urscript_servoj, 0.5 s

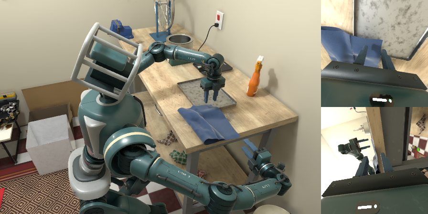R joints 80 50 -102 58 8 82 -20, 546 -222 881, 1 100 0, 0 0 -100, 36. L joints 112 16 -103 70 -67 92 -37, 528 66 940, -1 0 -100, 100 0 -1, 40. Torso joints 246. Base. Camera -39 -773 1647, 27 75 -61, 94 -34 -1
servoj([1.4046, 0.8647, -1.7836, 1.0187, 0.1447, 1.4240, -0.3527]) # right
rq_move(172) # right
servoj([1.9617, 0.2715, -1.7922, 1.2286, -1.1742, 1.5980, -0.6469]) # left
rq_move(162) # left
set_torso([0.246])
set_base([0.000, 0.000, 0.0000])

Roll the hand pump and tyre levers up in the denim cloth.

servoj([1.4018, 0.8540, -1.7758, 1.0595, 0.1424, 1.3719, -0.3554]) # right
servoj([1.9455, 0.2878, -1.8116, 1.2611, -1.1845, 1.5639, -0.6395]) # left
